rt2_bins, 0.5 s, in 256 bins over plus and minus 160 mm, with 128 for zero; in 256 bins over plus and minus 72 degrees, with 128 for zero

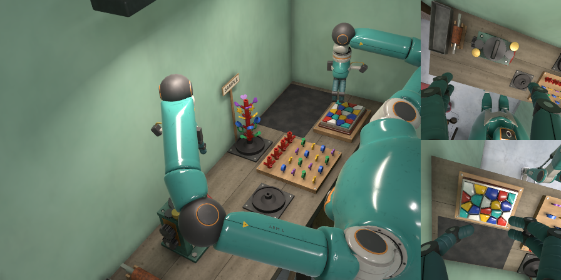R 224 -556 129, 0 0 -100, -3 100 0, 54, tips 0 -36 133, 12 36 135, -12 35 135. L 501 79 307, 0 0 -100, 0 -100 0, 126, tips 0 75 145, 12 -74 147, -12 -74 147. Base. Camera 78 821 1080, 34 -70 -63, -93 -34 -13

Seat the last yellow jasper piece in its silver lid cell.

0 134 120 139 128 128 128 144 128 128 129 128 128 128 128 128 128 128 128 128 128 128 128 0 128 128 128 128 128 128 128 128 128 128 128 128
